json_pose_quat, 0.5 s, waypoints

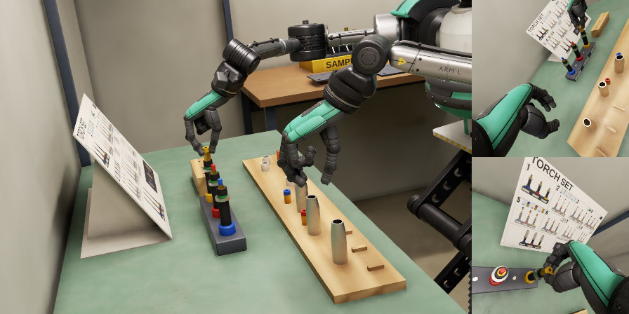R 647 -88 139, -1 1 -100, 89 -46 -1, 5, tips 12 36 124, 23 56 125, 6 56 125, -10 43 56, -22 42 51. L 522 287 180, 0 0 -100, -87 50 1, 23, tips 15 -27 124, 24 -66 126, 7 -65 126, -10 -40 66, -21 -39 59. Base. Camera 775 1106 519, -15 -93 -32, -97 20 -12
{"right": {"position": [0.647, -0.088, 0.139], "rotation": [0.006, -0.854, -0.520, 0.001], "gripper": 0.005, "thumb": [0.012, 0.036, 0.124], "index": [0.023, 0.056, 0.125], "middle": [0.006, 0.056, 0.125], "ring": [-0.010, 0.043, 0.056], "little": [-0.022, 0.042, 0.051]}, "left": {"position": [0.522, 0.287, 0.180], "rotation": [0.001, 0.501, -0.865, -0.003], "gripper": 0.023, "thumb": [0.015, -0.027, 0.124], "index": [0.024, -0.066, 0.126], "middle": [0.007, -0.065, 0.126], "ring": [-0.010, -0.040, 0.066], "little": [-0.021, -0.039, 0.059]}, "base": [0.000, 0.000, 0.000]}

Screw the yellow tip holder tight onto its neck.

{"right": {"position": [0.648, -0.088, 0.140], "rotation": [0.001, -0.885, -0.466, 0.002], "gripper": 0.000, "thumb": [0.021, 0.059, 0.113], "index": [0.021, 0.044, 0.120], "middle": [0.005, 0.045, 0.119], "ring": [-0.011, 0.044, 0.056]}, "left": {"little": [-0.021, -0.040, 0.058]}}
